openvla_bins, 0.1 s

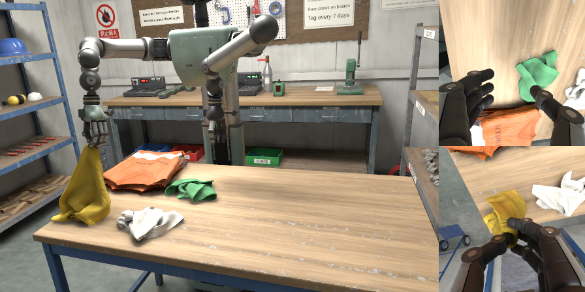R -473 -9 1277, 2 99 11, 88 4 -47, 2, tips 0 -6 143, 23 2 144, 0 14 148, -23 3 144. L -15 -28 1459, 2 99 17, -31 17 -94, 56, tips 0 38 145, 23 -35 147, 0 -36 147, -23 -36 147. Base. Camera 1449, -8 -94 -33

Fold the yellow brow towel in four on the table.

132 118 124 125 124 129 0 128 128 128 128 128 128 128 128 128 128 128 128 128 128 128 128 128 128 113 128 128 128 128 128 128 128 128 128 128 128 128 128 128 128
